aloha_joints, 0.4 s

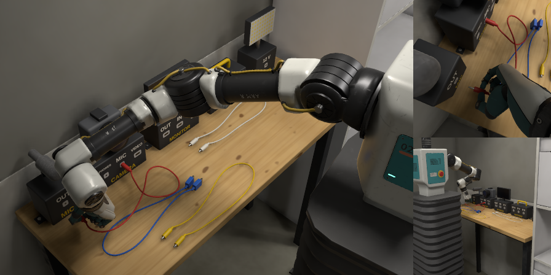R joints -7 67 69 -128 83 3, 281 -643 38, 38 -41 -83, -88 13 -47, 2, tips 17 33 106, 20 55 108, 7 45 63, -10 43 56, -22 42 50. Torso joints 450. Base. Camera 710 9 1018, -60 -40 -69, -56 83 1
[-0.121, 1.174, 1.196, -2.226, 1.446, 0.044, 0.02, 0.017, 0.033, 0.106, 0.020, 0.055, 0.108, 0.007, 0.045, 0.063, -0.010, 0.043, 0.056, -0.022, 0.042, 0.050, 0.450, 0.000, 0.000, 0.000]

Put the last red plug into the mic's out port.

[-0.084, 1.171, 1.113, -2.229, 1.434, -0.014, 0.00, 0.017, 0.035, 0.104, 0.021, 0.048, 0.103, 0.007, 0.044, 0.063, -0.010, 0.043, 0.056, -0.021, 0.041, 0.051, 0.450, 0.000, 0.000, 0.001]
